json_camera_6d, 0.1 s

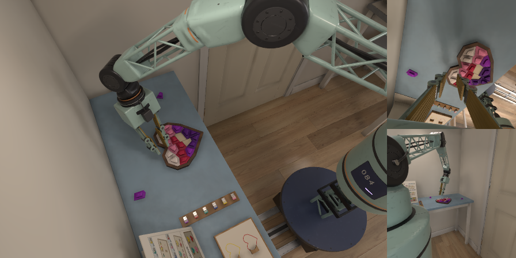R -132 62 994, 28 68 68, 70 -63 34, 35. Base. Camera 986, 1 -50 -87
{"arm": {"position": [-0.132, 0.062, 0.994], "rotation": [-0.661, -0.380, 0.647, 0.697, -0.630, 0.342], "gripper": 0.035}, "base": [0.000, 0.000, 0.000]}

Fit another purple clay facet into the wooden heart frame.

{"arm": {"position": [-0.159, 0.108, 0.967], "rotation": [-0.443, -0.497, 0.746, 0.876, -0.416, 0.244], "gripper": 0.035}, "base": [0.000, 0.000, 0.000]}
